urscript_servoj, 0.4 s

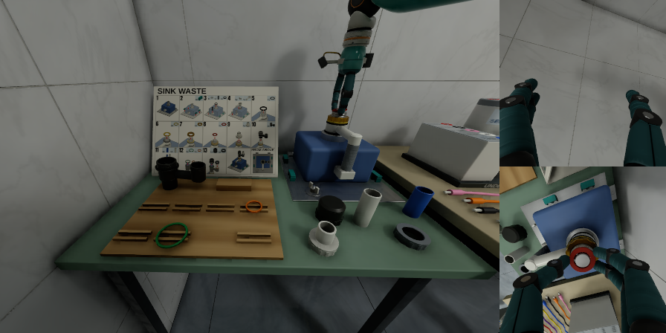R joints 73 81 -50 70 89 -92 50, 523 -515 200, 0 -1 -100, 72 -69 1, 33, tips 0 -27 146, 12 23 146, -12 23 147. L joints 164 -17 43 59 98 103 -166, 358 34 901, 91 40 -10, 0 -22 -97, 126, tips 0 75 145, 12 -74 147, -12 -74 147. Torso joints 448. Base. Head -27 29. Camera 186 -42 283, 78 -40 -48, -46 -89 0
servoj([1.2701, 1.4136, -0.8703, 1.2132, 1.5611, -1.6135, 0.8676]) # right
rq_move(189) # right
set_thumb([0.000, -0.027, 0.146]) # right
set_index([0.012, 0.023, 0.146]) # right
set_middle([-0.012, 0.023, 0.147]) # right
servoj([2.8604, -0.3033, 0.7512, 1.0286, 1.7115, 1.8058, -2.9013]) # left
rq_move(0) # left
set_thumb([0.000, 0.075, 0.145]) # left
set_index([0.012, -0.074, 0.147]) # left
set_middle([-0.012, -0.074, 0.147]) # left
set_torso([0.448])
set_base([0.000, 0.000, 0.0000])
set_head([-0.4742, 0.4983])

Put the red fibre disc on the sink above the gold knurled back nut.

rq_move(196) # right
set_thumb([0.000, -0.026, 0.146]) # right
set_index([0.012, 0.022, 0.146]) # right
set_middle([-0.012, 0.022, 0.147]) # right
set_base([0.000, 0.000, -0.0002])
